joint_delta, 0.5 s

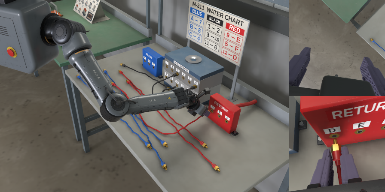R joints -30 43 40 82 -36 -21 -124, 352 -754 854, 60 -35 -72, -50 -87 0, 18. L joints 143 -3 132 71 78 61 -144, 535 396 1315, 0 0 -100, 0 -100 0, 94. Torso joints 463. Base. Camera -764 -975 1771, 72 36 -59, 44 -90 -1

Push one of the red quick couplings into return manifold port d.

R525518481468495509500482 B500500500
